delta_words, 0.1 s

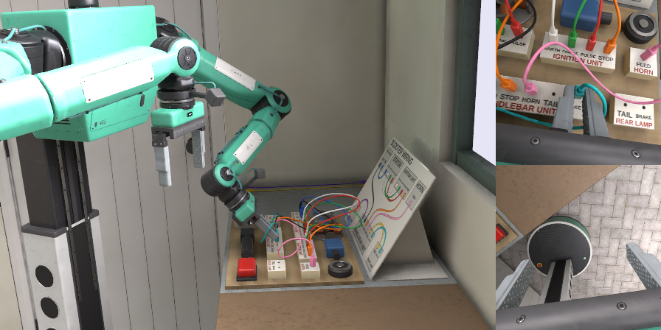R -136 296 1026, 0 100 0, -43 0 -90, 110. L 37 600 1424, 66 75 -1, -2 0 -100, 11. Base. Camera 671, -1 27 96, 100 5 0

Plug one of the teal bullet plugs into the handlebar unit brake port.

R right 0 L down 3 tipaway 0 close 11 B500500500
